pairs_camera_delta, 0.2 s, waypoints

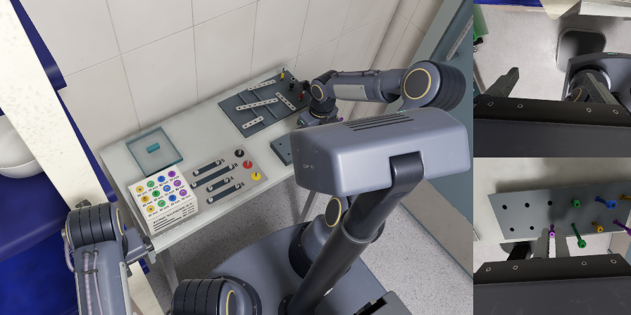R 230 -67 1267, -4 54 84, 84 -43 32, 9. L -226 228 819, -4 54 84, 85 -42 31, 110. Base. Camera 1944, 4 -54 -84

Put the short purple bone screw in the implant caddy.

R: position x=-1 y=-15 z=-24 rotation rx=+0.1 ry=+0.0 rz=+0.0 grip=-9 | L: position x=+0 y=+0 z=+0 rotation rx=+0.0 ry=+0.0 rz=+0.0
